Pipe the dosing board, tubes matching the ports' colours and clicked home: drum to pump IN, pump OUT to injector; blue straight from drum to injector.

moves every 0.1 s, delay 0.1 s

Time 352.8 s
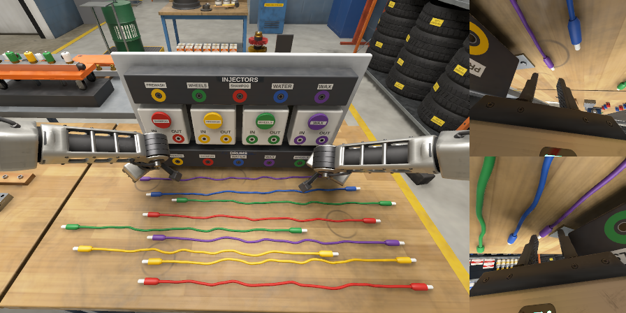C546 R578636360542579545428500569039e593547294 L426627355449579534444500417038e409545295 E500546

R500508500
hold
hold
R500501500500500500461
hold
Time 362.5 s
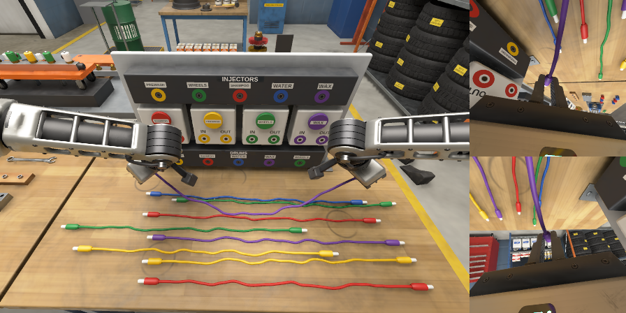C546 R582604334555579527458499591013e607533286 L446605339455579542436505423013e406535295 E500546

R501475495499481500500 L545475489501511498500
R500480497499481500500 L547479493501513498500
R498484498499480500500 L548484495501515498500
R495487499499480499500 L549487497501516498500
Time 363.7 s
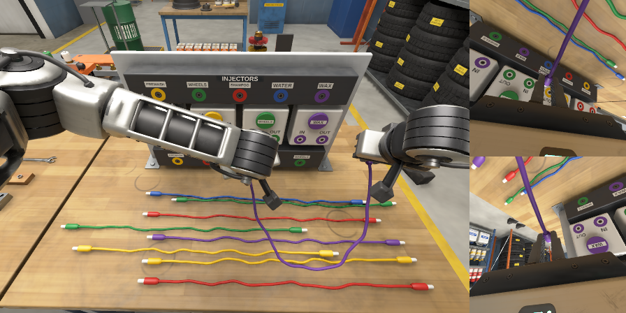C546 R575587332520580557405503529013e623525263 L511602337504578562403518484013e441535306 E500546

R489504502501493500500e499497503 L533546511501512498500
R489505503501494501500 L530546514501511498500
R490509503501493502500 L525541520501508498500
R491510503501492503500 L519534526500505499500
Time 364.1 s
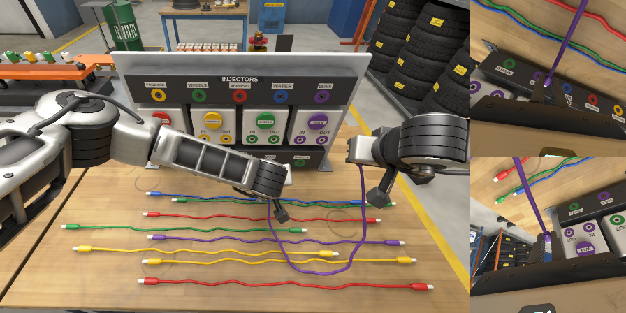C546 R570590333513579560402502519013e622525265 L524620343516577562402520499013e451547304 E500546

R492510502501494502500 L512522529
R493508501500497502500 L505512528
R495504500499498501500 L501505521
R497501500 L500502512
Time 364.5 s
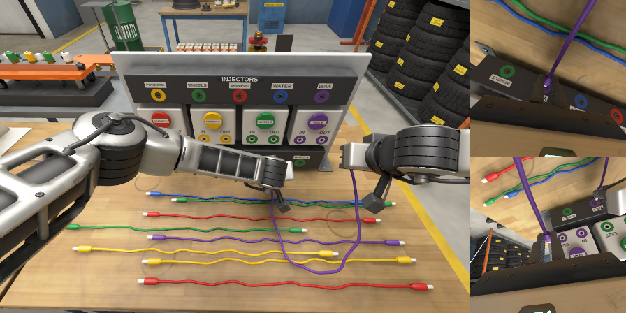C546 R568593333507579561401499513013e622527265 L528627354517577561402521501013e457551302 E500546

hold
L499500502
hold
hold
L500500503
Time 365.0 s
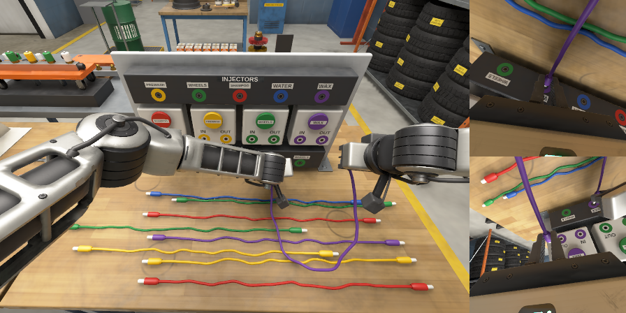C546 R567593333507579561401499513013e622526265 L528627356517577562402521501013e458551302 E500546

L500500505
L500500506500501499500
L500500507
L499500509
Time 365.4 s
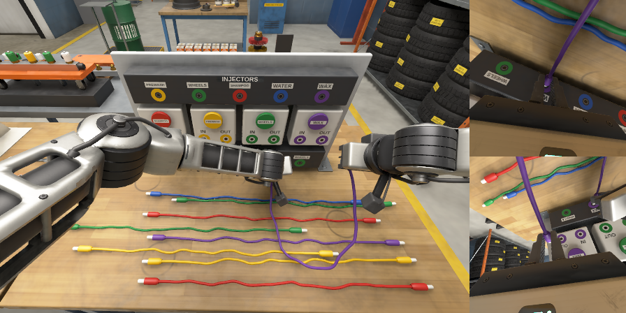C546 R567593333507579561401499513013e622526265 L528627358518577561402521502013e458552302 E500546

L500500511
L499500511
L499500510
hold
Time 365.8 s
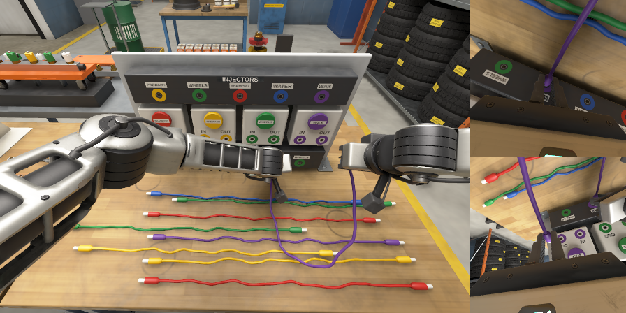C546 R567593333507579561401499513013e622526266 L528627360518577561402521502013e459552302 E500546

hold
L499500513502499500500
R500501501 L499499520503500500500
L499499524505501500500
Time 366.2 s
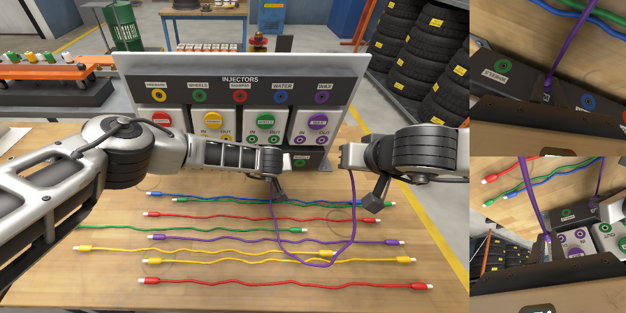C546 R567593334507579561401499513013e622527266 L528627360518578561402521501013e459552302 E500546

L498499526507501500500
L499498527506498500500
L499498528504496500500
L499497529502499500500
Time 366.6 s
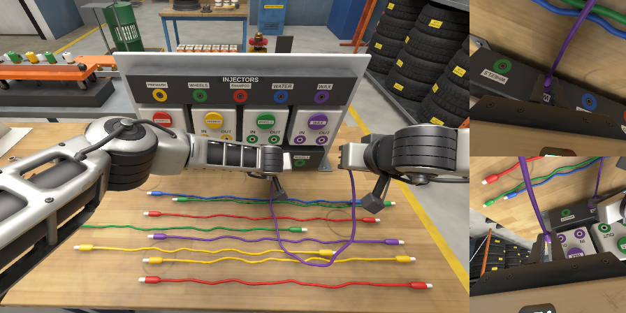C546 R567593334507579561401499513013e623527267 L529627362516579560402520500014e461553302 E500546

L498497526502502499500
L498498516
L498498506507500499500
L499499504
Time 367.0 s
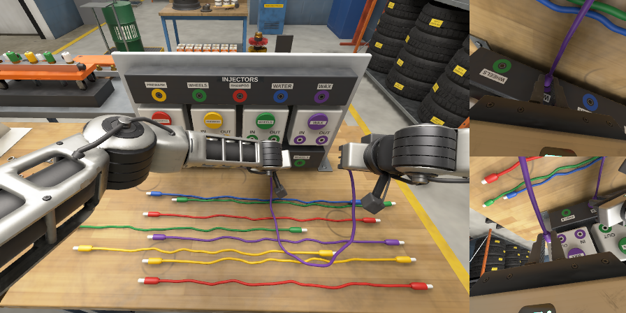C546 R567593333507579561401499513013e622526265 L528627361518579558402521502013e459552301 E500546

L499498504505499500500
hold
hold
L499498508500499501500
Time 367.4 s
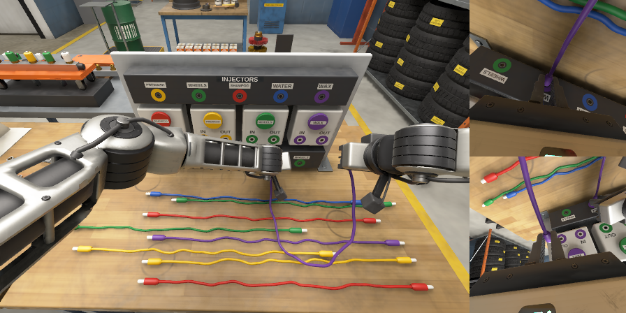C546 R567593333507579561401499513013e622526265 L528627361518578560402522502013e459552301 E500546

L499497511499499501500
L498499513505499500500
L498500515512500500500
L499499518506499500500
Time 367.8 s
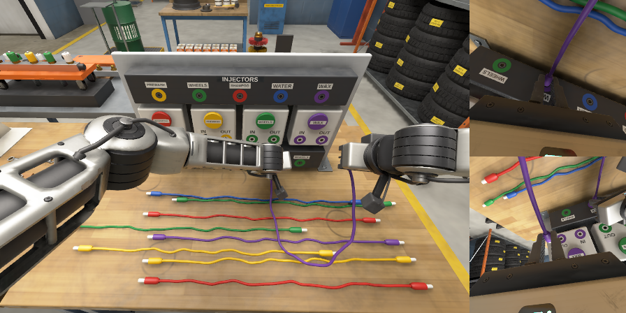C546 R567593334507579561401499513013e622527266 L528627362518576562402521502013e460552302 E500546

L499497520497497500500
L499498522501499500500
L498499524509502500500
L497499524508503499500
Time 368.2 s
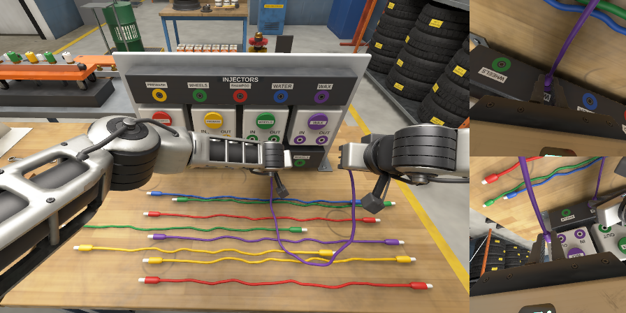C546 R567593334507579561401499513013e622527266 L528627363517577561402521501013e461552302 E500546

L498497524502503499500
L498497524503501500500
L499498523506498500500
L499499512505497500500
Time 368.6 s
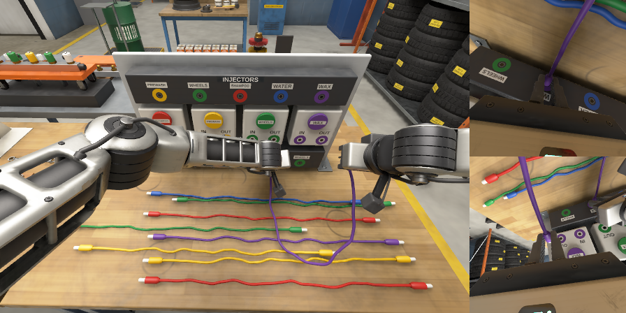C546 R567593334507579561401499513013e622527267 L528627363518579559402521503013e461552302 E500546

L499499502504498499500
L499499499
hold
hold
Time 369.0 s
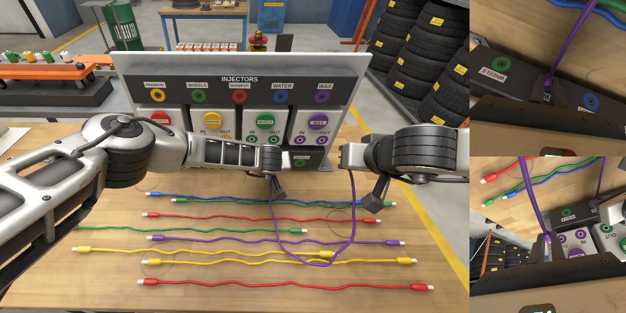C546 R567593333507579561401499513013e622526265 L528627361518577561402522502013e459551301 E500546

hold
L499499500501500501512
hold
hold
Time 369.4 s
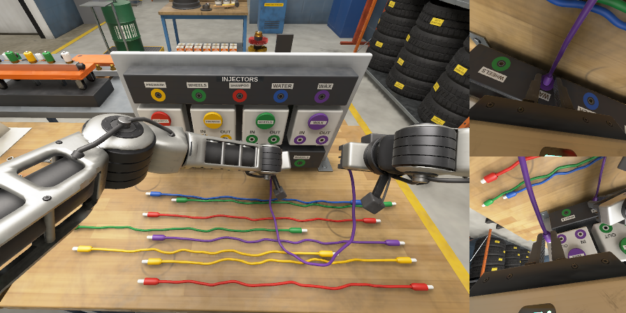C546 R567593333507579561401499513013e622526266 L528627362518577561402521502025e460552301 E500546

hold
L500499498500499500500
L497492487500499499500
R498500501 L493484476499498499500
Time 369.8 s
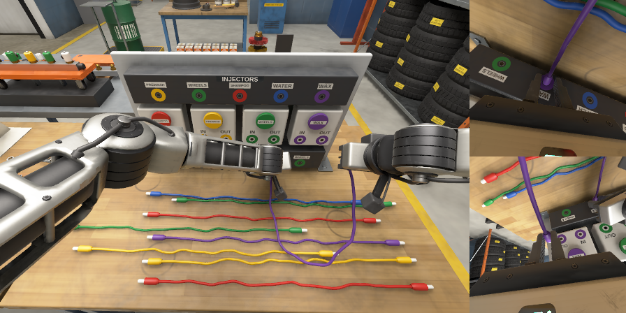C546 R567593333507579561401499513013e622526265 L527625359518577562402521501025e458550302 E500546

R496501502500499500500 L487480468499495499500
R493503504 L481480465499491499500
R488505507500497500500 L469481468499486500500
R482506510500496500500 L458481474499483500500
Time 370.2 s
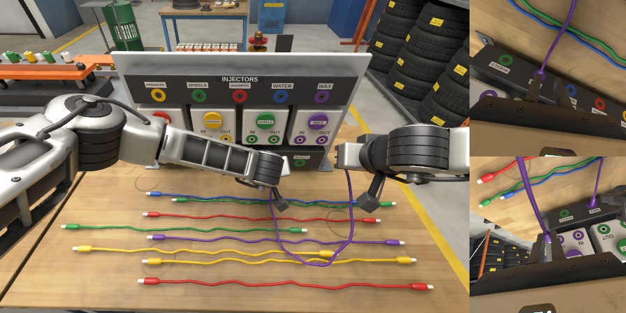C546 R564595335506579561401499511013e620527269 L519617346511577562403522489025e448544305 E500546

R477508514500495499500 L451483479500484501500
R474511518501495499500 L449486481500486502500
R471513523501496500500 L454488482499489503500
R471513528500497500500 L463489483499491503500
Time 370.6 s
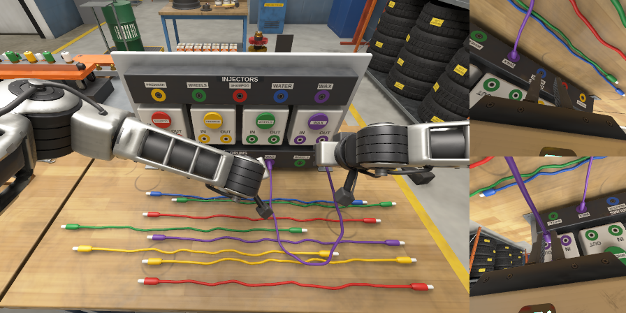C546 R553599343503579562400500504013e612528280 L499610337497578563407521470025e434540305 E500546

R479509530500498500500e476502525 L475491487499493502500
R489505527e482499516 L485494492498495501500e493493499
R497502519501499501500 L493496496
R499500510 L497498498
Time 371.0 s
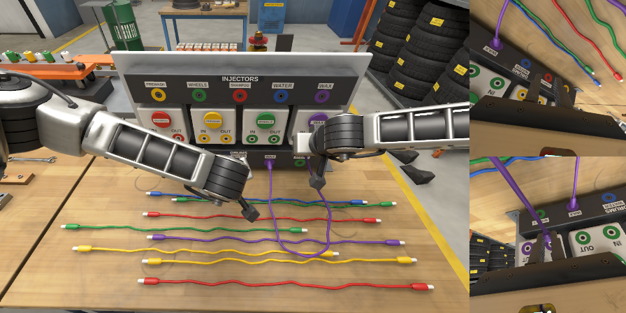C546 R547602354501579562400500502013e604529288 L492607333491578561409519463025e430537304 E500546

R500500504
L500500500500499500500
hold
hold
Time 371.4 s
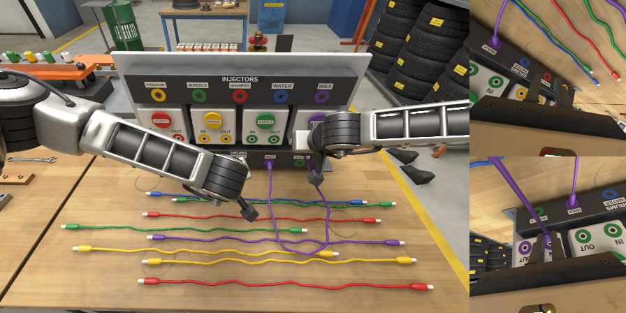C546 R547602355501578562400500501013e604529289 L491607333490579561409519462025e430537304 E500546

R501500503
R501500506500500499500
R501500507
R500500507
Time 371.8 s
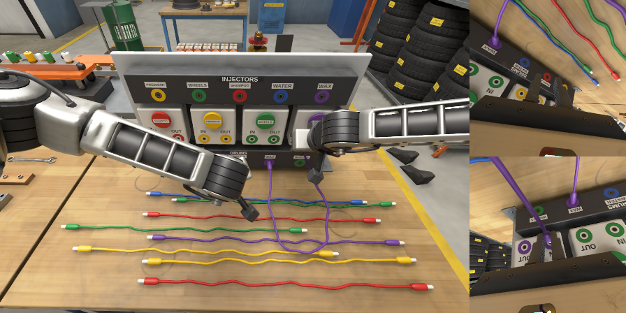C546 R547602356501578562400500501013e603529289 L491607333490579561409519462025e430537304 E500546

R500500509
R500500510
R501499508
hold
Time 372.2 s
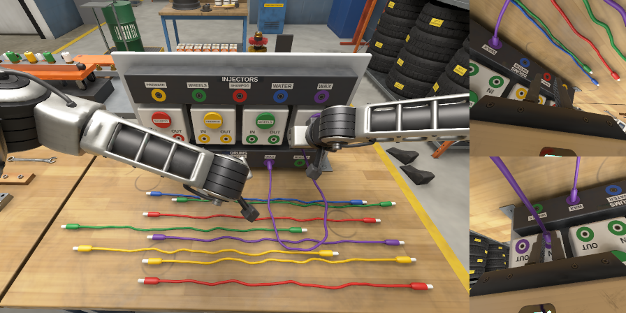C546 R547602359501579561400500501013e602529291 L491607333491578561409519462025e430537305 E500546

hold
R501499514
R501499519503501500500
R501499520505502500500
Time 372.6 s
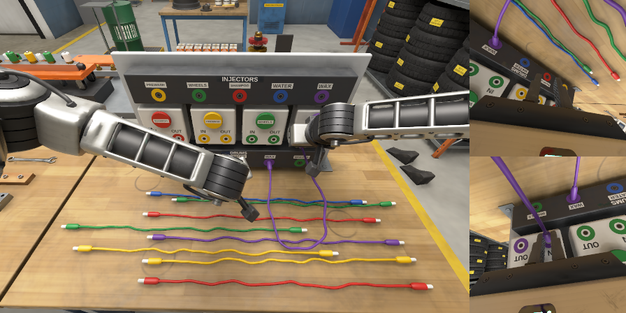C546 R547602361501579561400500502013e601529292 L491607333491578561409519462025e430537305 E500546

R501499522506501500500
R502499522504498500500
R503498521502496500500
R502497521501499500500
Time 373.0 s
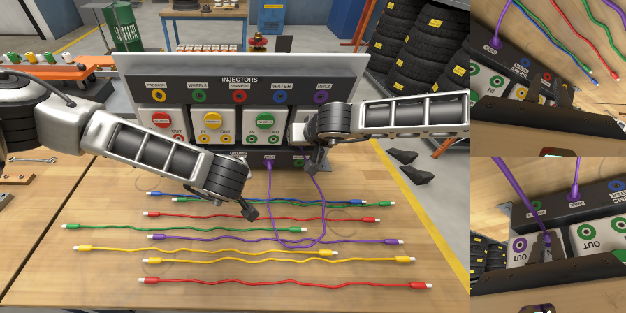C546 R547602363500580561400500500013e600529293 L491607333490578562409519462025e430537305 E500546

R501497520501503500500
R501498509
R501499499505501500500
R501499497
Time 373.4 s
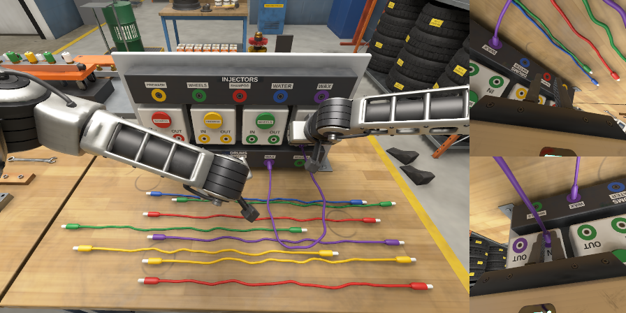C546 R547602361502580560400500502013e601528291 L491607333491579561409518462025e430537304 E500546

R500499497
R500499497501500500500
hold
R501499497501500500512
R500499497
hold
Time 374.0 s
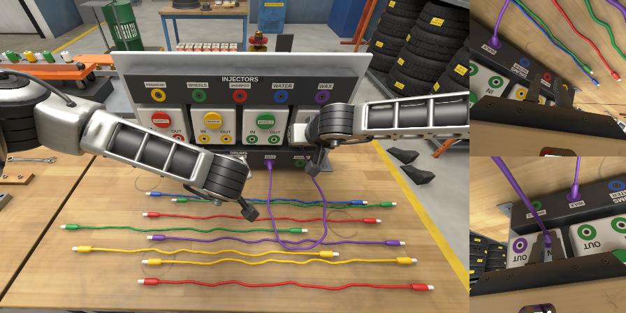C546 R547602361501579562400500502013e601529290 L491607333491579561409519462025e430537304 E500546

R500499497500500500500
hold
hold
R501498498 L497500499500499501500
R500495494500501500500 L484502497499495501500
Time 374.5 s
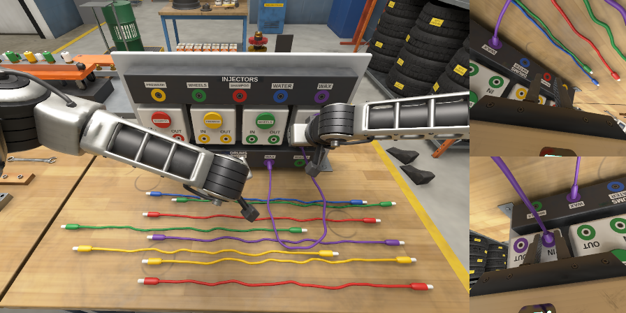C546 R547602361501579562400500502025e602529291 L491607333490579561409518462025e430537304 E500546

R499490489499502500500 L470502495498490502500
R498485485499504500500 L459503493497487502500
R498484483499506500500e501488498 L455504493497487501500
R497485481499510500500 L452505493498486500500
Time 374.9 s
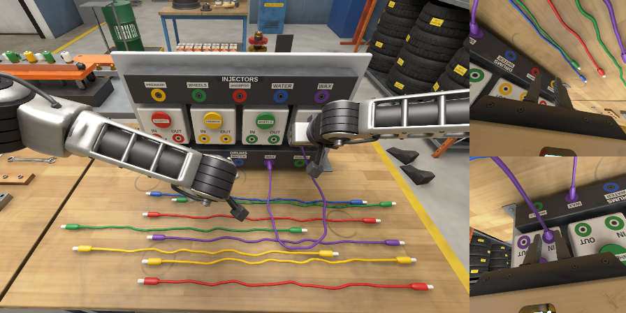C546 R547597355504579561400500506025e603525289 L478608330480580556415515449025e420537302 E500546

R496486481498514500500 L453505493498486500500
R496492481498517500500 L457505493499487500500
R496499480498519501500 L462506493499488501500
R496505480498519501500 L467505493498489502500
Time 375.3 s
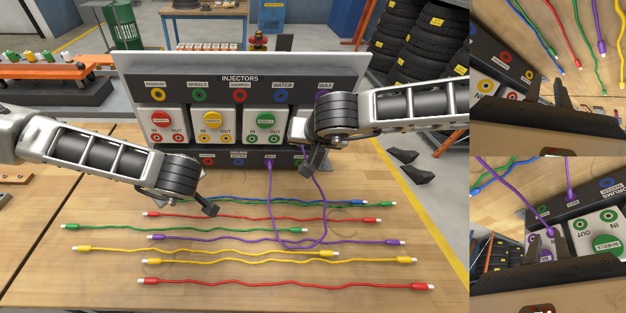C546 R546592347516581557404500527025e599523292 L459610327470581550427514433025e408537296 E500546

R496508482498519501500 L470504493498490502500
R497510482498520500500 L470504494499490502500
R497510483499520500500 L470505494499490502500
R497510485500520500500 L470505494499491501500
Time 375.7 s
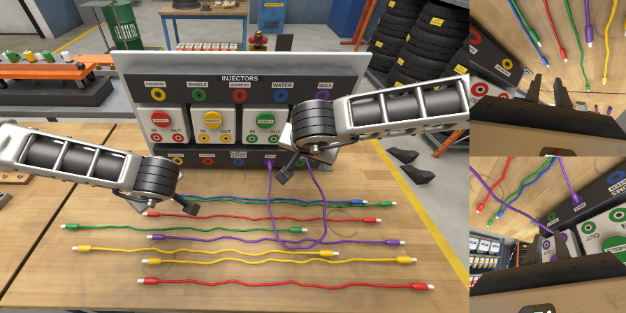C546 R544595339531582548416500554025e592526297 L445612324460581543438510422025e401537292 E500546

R497510486501520500500 L470505494499491501500
R498511485501520500500 L469505494499491501500
R498512485500519500500 L468506494499490501500e485498487
R498514484500519500500 L467507494498490500500e485496486
